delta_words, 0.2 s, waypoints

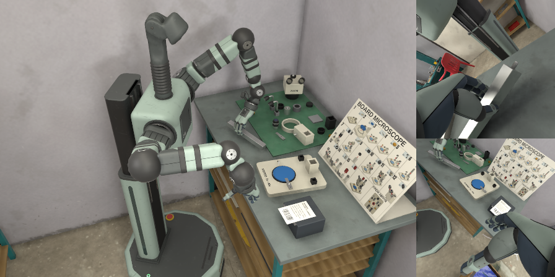R 61 955 850, -46 88 15, 83 35 44, 81, tips 13 -10 103, 18 89 104, 3 90 105, -11 90 102. L 112 1167 1455, 0 100 0, 70 0 71, 19, tips 13 -23 105, 19 -55 106, 4 -55 106, -11 -55 102. Base. Camera 1209, -2 64 77, 100 4 0

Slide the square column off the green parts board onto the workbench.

R right 0 cw 1t500500500i500500500m500500500r500500500 L down 25 tipaway 0 close 15t502469486i497519493m500509496r500504499 B500500500
